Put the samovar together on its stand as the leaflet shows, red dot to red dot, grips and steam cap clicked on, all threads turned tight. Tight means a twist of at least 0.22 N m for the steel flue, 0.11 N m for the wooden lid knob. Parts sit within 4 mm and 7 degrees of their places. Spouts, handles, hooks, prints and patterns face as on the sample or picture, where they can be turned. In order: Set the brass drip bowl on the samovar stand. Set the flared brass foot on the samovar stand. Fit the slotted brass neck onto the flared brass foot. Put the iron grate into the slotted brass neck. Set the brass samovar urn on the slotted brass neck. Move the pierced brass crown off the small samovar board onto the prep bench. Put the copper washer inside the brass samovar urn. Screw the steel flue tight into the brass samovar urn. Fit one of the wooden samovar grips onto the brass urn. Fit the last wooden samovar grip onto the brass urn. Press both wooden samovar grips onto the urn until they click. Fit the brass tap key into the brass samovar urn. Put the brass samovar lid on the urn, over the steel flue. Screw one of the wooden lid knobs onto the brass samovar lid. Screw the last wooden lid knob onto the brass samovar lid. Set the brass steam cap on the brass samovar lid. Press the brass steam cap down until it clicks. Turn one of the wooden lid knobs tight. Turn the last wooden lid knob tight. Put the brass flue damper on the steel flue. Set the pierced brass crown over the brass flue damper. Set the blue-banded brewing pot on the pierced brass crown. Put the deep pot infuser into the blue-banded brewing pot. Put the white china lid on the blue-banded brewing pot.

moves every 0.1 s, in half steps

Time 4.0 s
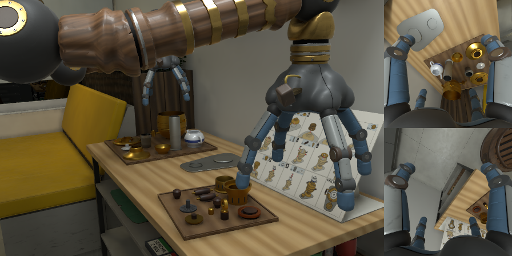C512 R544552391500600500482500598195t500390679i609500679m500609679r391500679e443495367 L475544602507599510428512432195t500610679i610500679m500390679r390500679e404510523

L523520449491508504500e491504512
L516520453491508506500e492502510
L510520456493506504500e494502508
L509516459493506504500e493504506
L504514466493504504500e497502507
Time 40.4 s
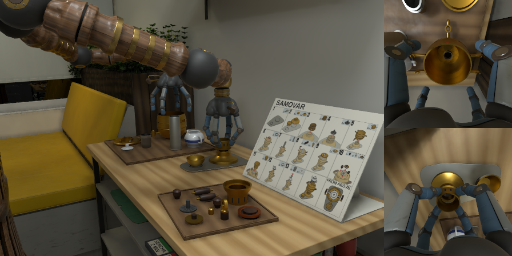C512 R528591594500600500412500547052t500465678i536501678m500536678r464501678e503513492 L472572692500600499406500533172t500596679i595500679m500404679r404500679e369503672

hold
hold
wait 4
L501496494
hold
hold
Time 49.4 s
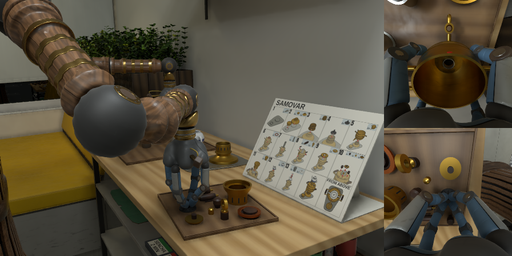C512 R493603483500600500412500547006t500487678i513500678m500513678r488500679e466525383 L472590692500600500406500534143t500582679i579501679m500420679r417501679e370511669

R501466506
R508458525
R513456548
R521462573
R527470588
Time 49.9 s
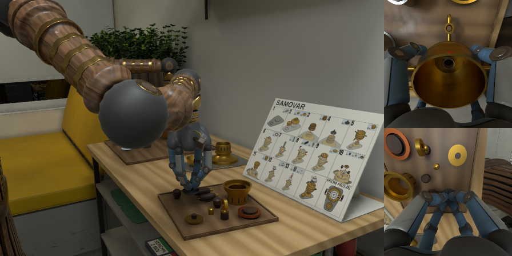C512 R496592494500600500412500547006t500487678i513500678m500513678r488500679e476524392 L472590692500600500406500534143t500582679i579501679m500420679r417501679e370511669

R529478596
R529484598
R529486598
R529486596
R529488596
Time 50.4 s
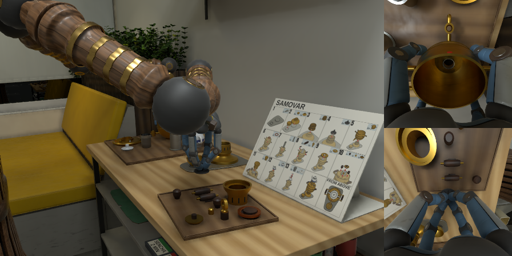C512 R505588521500600499412500547006t500487678i513500678m500513678r488500679e493525418 L472590692500600500406500534143t500582679i580501679m500420679r417501679e370511669

R529488598
R529488598
R531486595 Lm497534496r540501496
R531486595
R531488595
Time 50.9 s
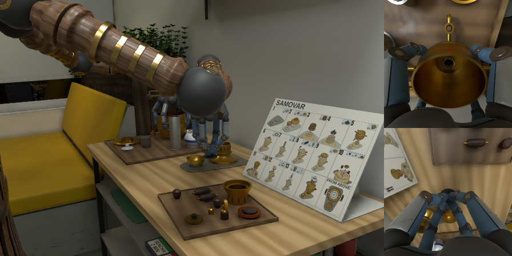C512 R514585549499600499412500547006t500487678i513500678m500513678r488500679e503522446 L472590692500600500406500534143t500582679i579501679m500420679r417501679e370511669

R531488595
R531486595
R533486595
R532488593e504466596
R528488584e500468588
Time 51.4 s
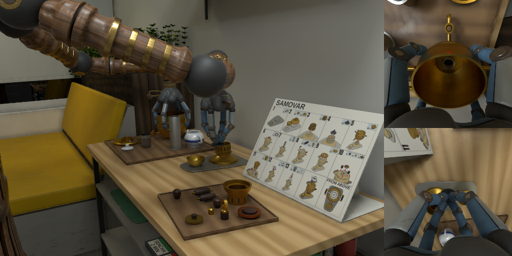C512 R522582574499600499412500547006t500487678i513500678m500513678r488500679e506515474 L472590692500600500406500534143t500582679i579501679m500420679r417501679e370511669

R526490574e494474579
R523496560e491478566
R519502545
R514510525
R509514512
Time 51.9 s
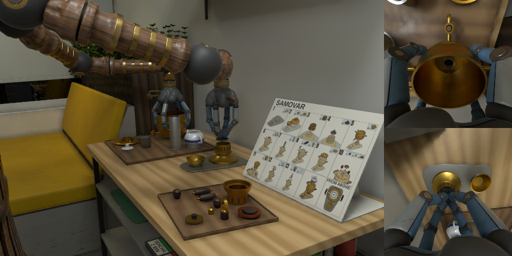C512 R528582593499600499412500547006t500487678i513500678m500513678r488500679e504510491 L472590692500600500406500534143t500582679i579501679m500420679r417501679e370511669

hold
hold
R501498496
hold
hold
hold
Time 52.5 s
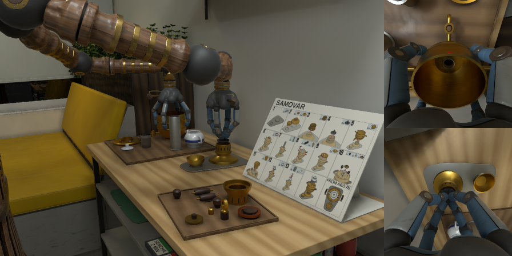C512 R528584594500600500412500547006t500487678i513500678m500513678r488500679e504510492 L472590692500600500406500534143t500582679i579501679m500420679r416502679e370511669

R499502496
R500508498
R500510498
R500510498 Li465499496m498534496r541500496
R499508496
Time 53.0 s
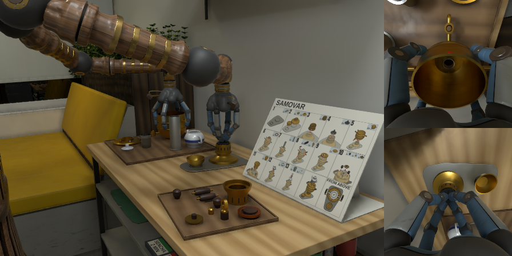C512 R529587594500600500412500547006t500487678i513500678m500513678r488500679e503511492 L472590692500600500406500534143t500582679i579501679m500420679r416501679e370511669

R499508496
hold
hold
hold
R500508498 L500480498
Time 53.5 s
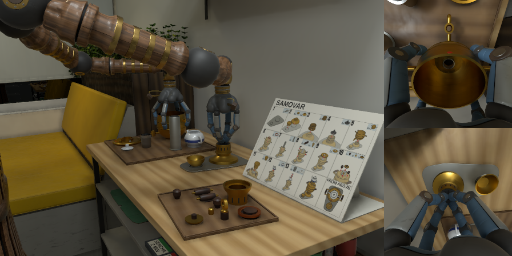C512 R529588594500600500412500547006t500487678i513500678m500513678r488500679e503512492 L472590692500600500406500534143t500582679i579501679m500420679r416501679e370511669

R500516498 L500460498
R497518497 L499436496i464499495m498535495r542499495
R497512495t500510494i484499490m500484490r517500490 L499412494e507460513
Rt500503498i494500497m500494497r506500497 L504396489e511452514
R499498496t500499500i501500500m500501500r499500500 L508392482e519452512
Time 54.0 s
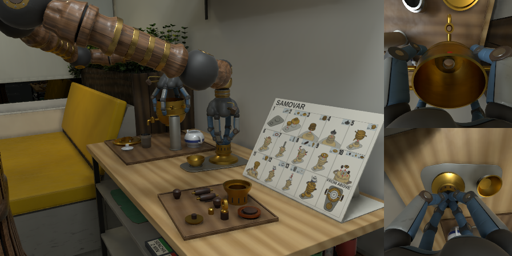C512 R529591594500600500412500547007t500486678i514500678m500513678r487500679e502514492 L473570691501600501406500534143t500582679i579501679m500420679r416501679e369503672

Rt500499500m500501500r499500500 L518400463e527456508
Rt500499500i502500500m500502500r498500500 L529408448m498534496r541499496e538460503
Rt500498500i503500500m500502500r497500500 L539428431e549472497
R499496496t500494500i507500500m500506500r492500500 L546450417e558478492
R497484497t500490500i510500500m500510500r488500500 L550472408e563488487
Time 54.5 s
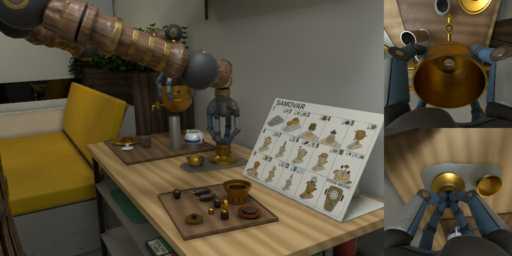C512 R529591594500600500412500547012t500484678i516500677m500516678r485500678e502513492 L481552676500600501406500534143t500582679i579501679m500420679r416501679e377494672

R498470492t500489500i511500501m500511500r487500500 L552486408500498500500e561502481
R499464471t500493501i506500501m500506501r494500501 L552496406e567504478
R498468449i504500501m500504501r496500501 L550500406e568504476
R499480424t500494501i507500501m500507501r493500501 L550498406e569506471
R500494405t500489500i512500500m500512500r488500500 L552500406e572508466
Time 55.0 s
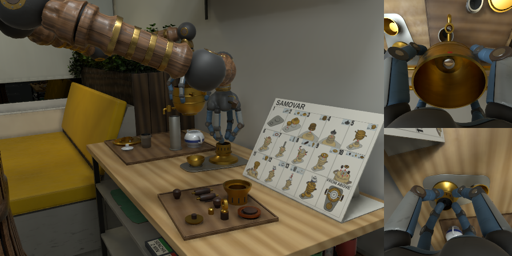C512 R529584581501600500412501547039t500470679i529500679m500529679r471500679e506513481 L498552648500600501405500533143t500582679i579501679m500420679r416501679e393495667

R500500397500500502500t500485500i516500500m500516500r484500500 L552502406e572504465
R498502398t500483500i518500500m500518500r483500500 L550502406e571502463
R501502399t500483500i519500500m500519500r482500500 L550500408e574502458
R501504399t500483500i518500500m500518500r482500500 L550500408e573502454
R500504397t500489500r488500500 L552502408e574500450
